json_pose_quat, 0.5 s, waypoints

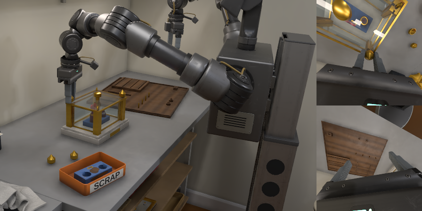R 366 -285 1082, 0 0 -100, -46 89 0, 110. L 640 159 942, 0 0 -100, -7 100 0, 25. Base. Camera 40 1338 1423, 21 -91 -35, -96 -25 8
{"right": {"position": [0.366, -0.285, 1.082], "rotation": [0.001, -0.238, 0.971, 0.002], "gripper": 0.110}, "left": {"position": [0.640, 0.159, 0.942], "rotation": [0.002, -0.036, 0.999, 0.001], "gripper": 0.025}, "base": [0.000, 0.000, 0.000]}

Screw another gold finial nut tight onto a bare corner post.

{"left": {"rotation": [0.002, 0.473, 0.881, -0.001], "gripper": 0.018}}
